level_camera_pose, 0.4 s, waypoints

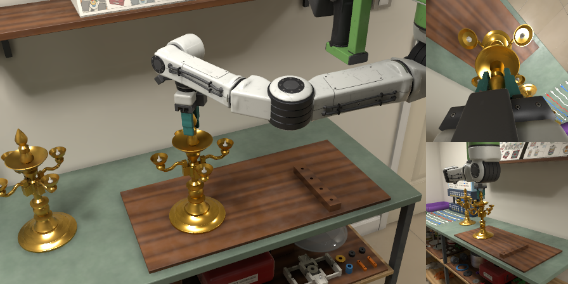R -84 702 1176, 0 100 0, -30 0 -95, 33. Base. Camera 1035, -2 54 84, 100 4 0
R479676544500600500470500405033 B500500500

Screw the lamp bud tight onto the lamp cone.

R479675544500600500477500403048
